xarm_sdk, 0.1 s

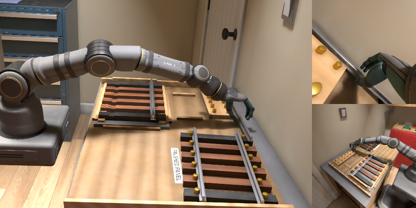R 773 45 48, 34 -5 -94, 94 -4 34, 27, tips 13 20 104, 18 59 105, 3 59 105. Base. Camera 406 -1036 578, 6 91 -41, 100 -4 6
arm.set_servo_cartesian([773.1, 45.0, 47.6, 160.0, 2.0, 87.1])
arm.set_gripper_position(284)
arm.move_thumb(12.9, 19.6, 104.4)
arm.move_index(17.9, 59.3, 105.0)
arm.move_middle(3.4, 59.0, 105.0)
base.move(0.0, 0.0, 0.0)

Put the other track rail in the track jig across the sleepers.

arm.set_servo_cartesian([773.1, 46.6, 49.9, 159.9, 2.3, 87.1])
arm.move_thumb(12.3, 19.1, 104.4)
arm.move_index(17.8, 59.4, 105.0)
arm.move_middle(3.7, 58.8, 104.9)
base.move(-0.1, 0.1, 0.0)
